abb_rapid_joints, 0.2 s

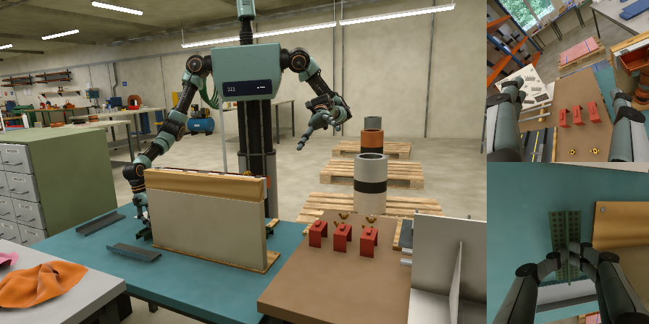R joints 12 24 56 35 -70 -89, 449 -406 62, 5 17 -98, 31 93 18, 0, tips 0 -7 145, 12 8 146, -12 7 146. L joints -15 35 130 17 -43 76, 537 287 426, 91 -14 -39, -34 -79 -52, 126, tips 0 75 145, 12 -74 147, -12 -74 147. Torso joints 877. Base. Camera 1656 212 614, -96 -16 -23, -15 99 -6
T_ROB_R: MoveAbsJ [11.7,23.5,56.1,35.4,-70.3,-89.2], vmax, fine, tool0;
T_ROB_R: g_MoveTo 0.0;
T_ROB_R: Set_thumb [0.0,-7.4,144.7];
T_ROB_R: Set_index [11.5,7.8,146.2];
T_ROB_R: Set_middle [-11.5,7.3,146.4];
T_ROB_L: MoveAbsJ [-15.2,35.4,129.7,16.6,-42.5,75.9], vmax, fine, tool0;
T_ROB_L: g_MoveTo 126.1;
T_ROB_L: Set_thumb [0.0,75.1,145.5];
T_ROB_L: Set_index [11.5,-74.1,146.5];
T_ROB_L: Set_middle [-11.5,-74.1,146.5];
Set_torso [877.3];
Set_base [0.0,0.0,0.0];

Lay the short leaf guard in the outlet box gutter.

T_ROB_R: MoveAbsJ [10.1,24.6,60.8,36.1,-73.2,-87.1], vmax, fine, tool0;
T_ROB_R: Set_thumb [0.0,15.7,131.6];
T_ROB_R: Set_index [11.5,-11.0,136.4];
T_ROB_R: Set_middle [-11.5,-11.7,136.6];
T_ROB_L: MoveAbsJ [-15.2,35.4,129.7,16.7,-42.5,75.8], vmax, fine, tool0;
Set_base [0.0,-0.1,0.0];
